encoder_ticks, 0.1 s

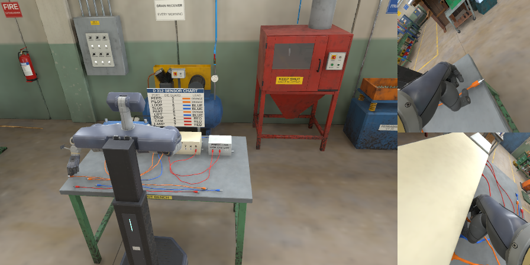R joints -63 72 90 56 -109 -79 101, 526 -36 47, 9 6 -99, 5 -100 -6, 0, tips 15 37 106, 18 59 109, 6 45 63, -11 42 56, -22 42 51. L joints 13 73 102 77 -114 -76 101, 215 558 30, 0 3 -100, 100 6 0, 9, tips 17 -30 107, 18 -64 108, 6 -44 74, -10 -40 66, -22 -40 60. Torso joints 638. Base. Camera -1164 -545 1232, 85 12 -51, 12 -99 -3
1328,2863,3071,2689,806,1150,3201,0,15,37,106,18,59,109,6,45,63,-11,42,56,-22,42,51,2191,2874,3213,2919,756,1179,3196,9,17,-30,107,18,-64,108,6,-44,74,-10,-40,66,-22,-40,60,638,0,0,2048

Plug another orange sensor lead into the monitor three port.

1311,2859,3074,2712,810,1150,3195,0,17,46,100,20,48,103,6,45,63,-11,43,55,-21,41,51,2229,2858,3216,2868,753,1184,3213,9,17,-30,107,17,-64,108,6,-44,73,-10,-40,65,-21,-40,59,640,0,0,2048
